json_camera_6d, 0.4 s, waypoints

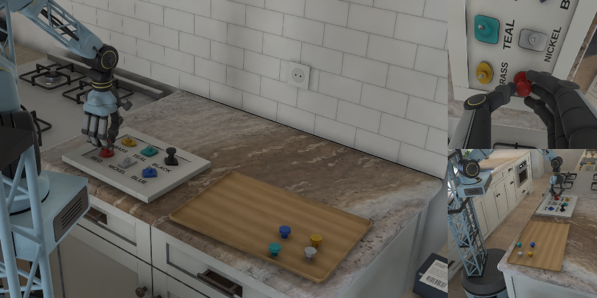R -370 -29 2008, -2 88 47, -50 40 -77, 27, tips 0 -23 176, 30 15 176, 0 26 179, -30 15 176. Camera 1913, 2 -88 -47
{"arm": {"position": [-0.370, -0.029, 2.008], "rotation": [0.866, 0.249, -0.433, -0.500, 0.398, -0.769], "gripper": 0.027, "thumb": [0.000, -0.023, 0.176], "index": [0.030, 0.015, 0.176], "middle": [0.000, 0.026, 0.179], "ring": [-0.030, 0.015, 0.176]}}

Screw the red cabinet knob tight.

{"arm": {"position": [-0.371, -0.029, 2.007], "rotation": [0.951, 0.154, -0.269, -0.310, 0.439, -0.843], "gripper": 0.029, "thumb": [0.000, -0.024, 0.176], "index": [0.030, 0.017, 0.176], "middle": [0.000, 0.027, 0.179], "ring": [-0.030, 0.017, 0.176]}}
